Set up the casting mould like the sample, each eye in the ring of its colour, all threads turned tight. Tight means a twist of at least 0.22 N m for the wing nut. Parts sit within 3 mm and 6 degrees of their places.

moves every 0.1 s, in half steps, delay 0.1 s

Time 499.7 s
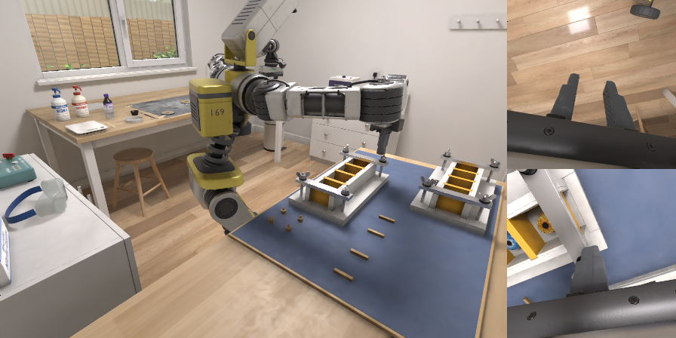C525 R604592467500600500579500562000e566537405 L518570611500600500407500463032e453540628

R531502459500490500500
R517502452500492498500
R493500454500492498500
R473500459500490500500
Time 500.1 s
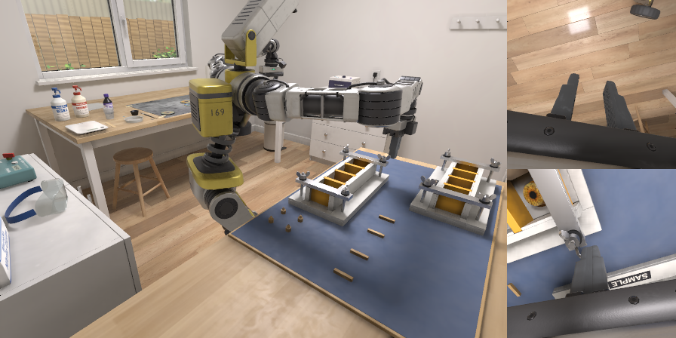C525 R609593459500600500574500567000e565538403 L519570611500600500407500463032e453540628

R461500471500490500500
R452500487500490500500
R452500509500490500500
R459500529500490502500
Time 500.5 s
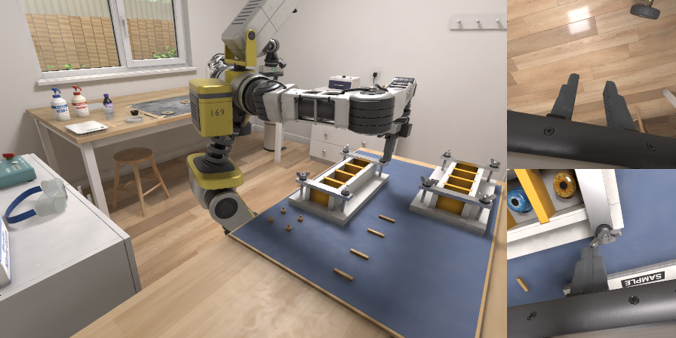C525 R599593455501600500569499573000e558541396 L519570611500600500407500463032e453540627

R475502542500490502500
R491502548500490500500
R513500548500492500500e533482535
R529500541500492500500
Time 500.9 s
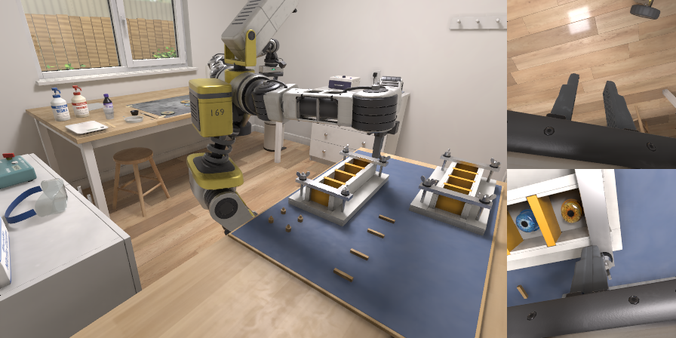C525 R596593463500600500564500577000e561540399 L518570611500600500407500463032e453540627

R544500525500490500500
R548500503500490500500
R546500483502490500500
R539498473502490500500
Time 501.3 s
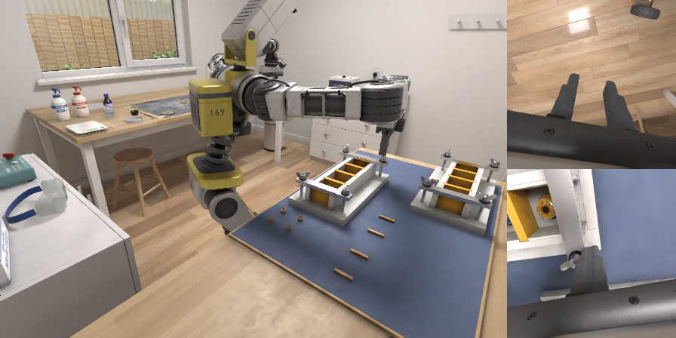C525 R606593466499600500558500582000e567538406 L518570611500600500407500463032e453540628

R526488479
R508478490500498498540
R476480490498500498540
R448492483498500502540
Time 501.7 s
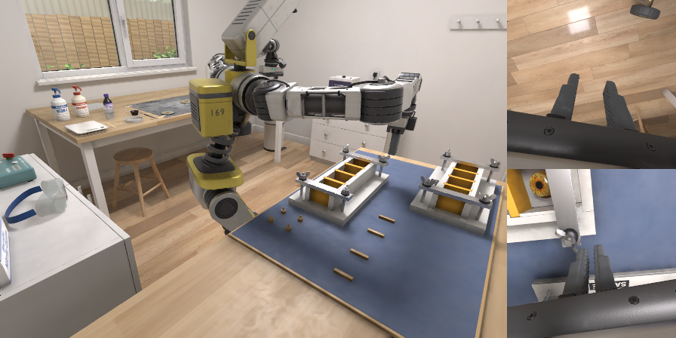C525 R608590462500600500556500583039e565537404 L519570611500600500407500463032e453540628

R460498487500500500511
R484500496
hold
hold
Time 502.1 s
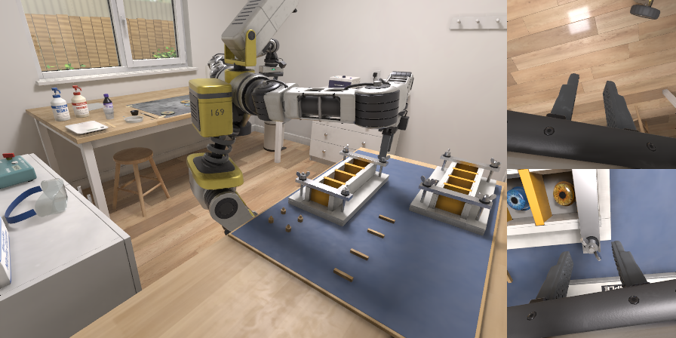C525 R602589461500600500556500583050e562538401 L518570611500600500407500463032e453540628

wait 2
R500508500500506500500
R500516500500510500500
R500522500
R500524500
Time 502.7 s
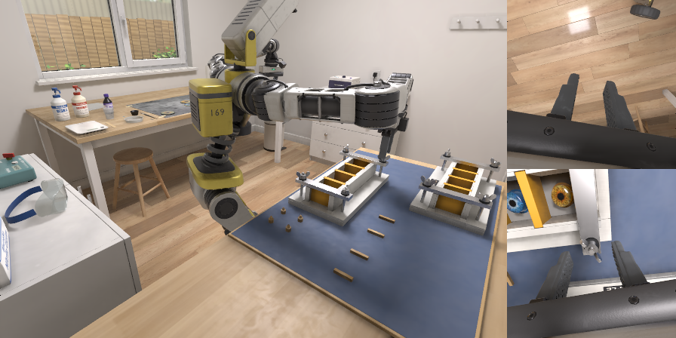C525 R602591461500600500559500581050e563539401 L518570611500600500407500463032e453540628

R500518500
hold
hold
R500500500500500500460
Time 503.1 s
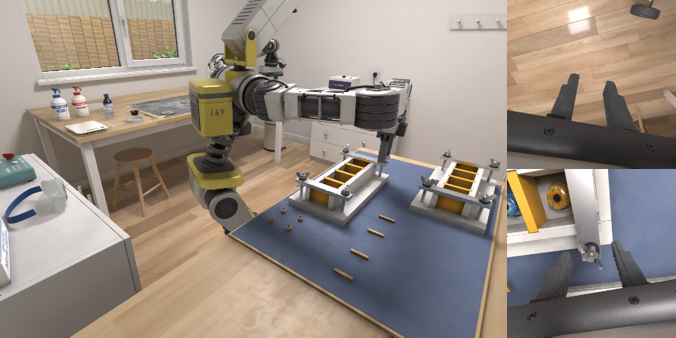C525 R602594461500600500559500581050e563540401 L518570611500600500407500463032e453540628

R500500498500500500460
R500500500500500500464
R500500500
R500500500500506500500
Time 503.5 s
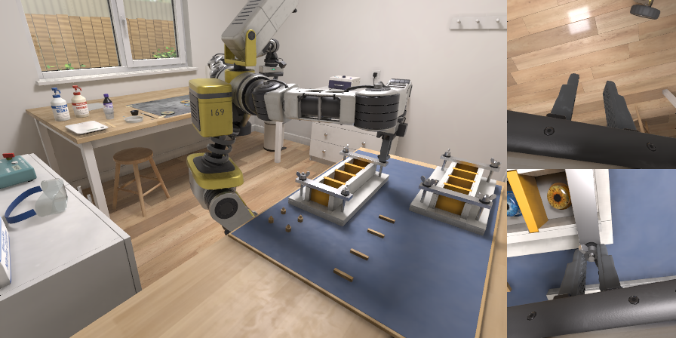C525 R602594461500600500559500581015e563540401 L518570611500600500407500463032e453540628

R500500500500530500500
R500500500500558500500
R500500500500572500500e498494498
R500500500500574500500
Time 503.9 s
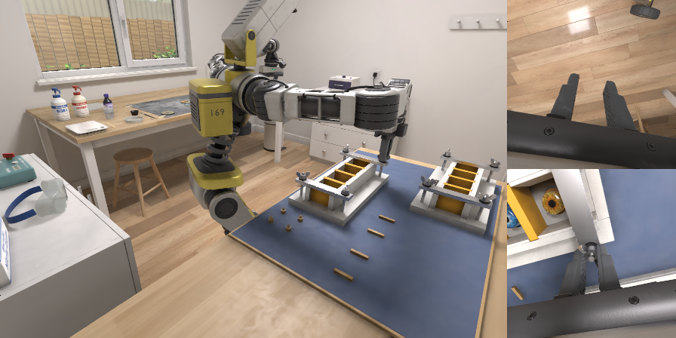C525 R602594461500600500579500561015e563539401 L518570611500600500407500463032e453539627

R500500500500572500500
R500500500500572500500
R500498500500574500500
R500498500500574500500
